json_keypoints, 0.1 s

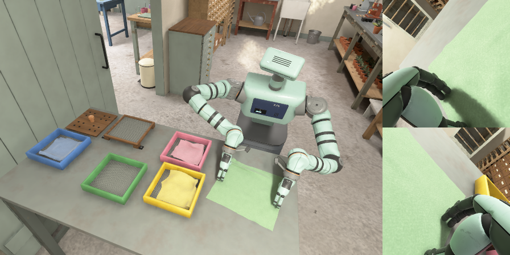R 586 -144 13, 0 0 -100, 98 -18 0, 48, tips 13 9 105, 18 70 106, 3 70 105. L 632 108 12, 0 0 -100, -98 18 0, 48, tips 13 -9 104, 18 -70 105, 3 -70 105. Base. Camera 1296 -103 858, -74 -23 -63, -33 94 4
{"right": {"points": [585.5, -144.4, 132.6, 552.4, -138.3, 12.5, 619.3, -150.2, 12.7], "thumb": [12.9, 9.1, 104.5], "index": [18.2, 69.8, 105.5], "middle": [3.3, 69.5, 105.1]}, "left": {"points": [631.9, 108.6, 132.4, 599.1, 114.3, 12.3, 665.5, 102.0, 12.5], "thumb": [12.7, -9.3, 104.4], "index": [17.9, -69.5, 105.4], "middle": [3.1, -69.5, 105.0]}, "base": [0.0, 0.0, 0.000]}

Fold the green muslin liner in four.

{"right": {"points": [585.9, -144.3, 131.2, 556.2, -138.7, 11.2, 615.9, -149.3, 11.3], "thumb": [12.9, 16.1, 104.5], "index": [18.2, 64.8, 105.5], "middle": [3.3, 64.0, 105.1]}, "left": {"points": [632.1, 108.4, 131.0, 602.3, 113.5, 10.9, 662.4, 102.4, 11.0], "thumb": [12.7, -15.4, 104.3], "index": [17.9, -64.0, 105.4], "middle": [3.4, -64.4, 104.9]}, "base": [-0.2, 0.2, 0.000]}
